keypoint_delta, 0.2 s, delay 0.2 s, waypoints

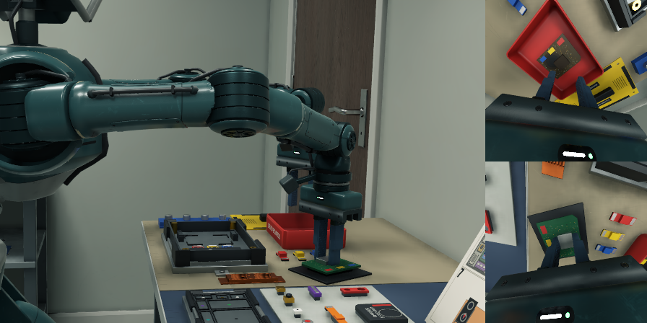R 160 342 1245, -1 100 0, -60 0 80, 25. L 134 295 1491, 0 100 1, -73 0 68, 41. Base. Camera 371, 0 14 99, 100 -3 0

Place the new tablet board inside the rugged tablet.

R499482501493499508506499491 L491493545483500452515499549 B500500500
